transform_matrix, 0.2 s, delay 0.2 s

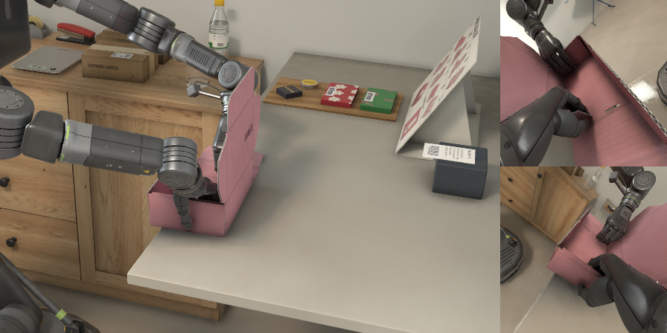R 537 -112 864, 0 2 -100, -4 100 2, 18, tips 16 44 120, 21 77 125, 4 78 124, -12 78 121, -28 81 109. L 541 117 857, 8 0 -100, -9 100 -1, 0, tips 14 -40 125, 21 -53 124, 4 -52 125, -13 -52 121, -28 -51 109. Base. Camera 998 -1362 1680, -23 86 -46, 96 28 4
right matrix: -0.999 -0.037 0.003 0.537 -0.037 0.999 0.022 -0.112 -0.004 0.022 -1.000 0.864; gripper: 0.018; thumb: 0.016 0.044 0.120; index: 0.021 0.077 0.125; middle: 0.004 0.078 0.124; ring: -0.012 0.078 0.121; little: -0.028 0.081 0.109
left matrix: -0.993 -0.089 0.080 0.541 -0.090 0.996 -0.004 0.117 -0.080 -0.011 -0.997 0.857; gripper: 0.000; thumb: 0.014 -0.040 0.125; index: 0.021 -0.053 0.124; middle: 0.004 -0.052 0.125; ring: -0.013 -0.052 0.121; little: -0.028 -0.051 0.109
base: 0.000 0.000 0.000

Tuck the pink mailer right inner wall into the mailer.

right matrix: -0.999 -0.038 0.001 0.537 -0.038 0.999 0.022 -0.109 -0.002 0.022 -1.000 0.864; gripper: 0.000; thumb: 0.020 0.075 0.103; index: 0.020 0.055 0.121; middle: 0.004 0.067 0.123; ring: -0.012 0.071 0.121; little: -0.027 0.077 0.109
left matrix: -0.994 -0.081 0.067 0.536 -0.081 0.997 0.000 0.119 -0.067 -0.005 -0.998 0.836; thumb: 0.017 -0.057 0.118; index: 0.020 -0.046 0.122; middle: 0.005 -0.046 0.123; ring: -0.013 -0.051 0.120; little: -0.028 -0.050 0.109
